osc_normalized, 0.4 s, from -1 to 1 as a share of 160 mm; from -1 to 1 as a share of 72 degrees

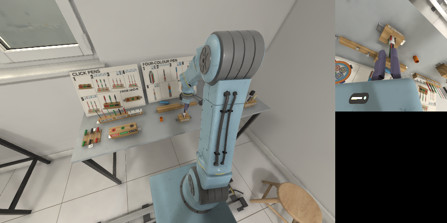R 455 -90 118, -6 -5 -100, -71 70 1, 12. Camera 16 162 610, 65 -19 -73, -28 -96 0

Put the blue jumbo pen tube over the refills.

[-0.006, 0.002, 0.074, 0.000, 0.000, 0.000, 0.67]
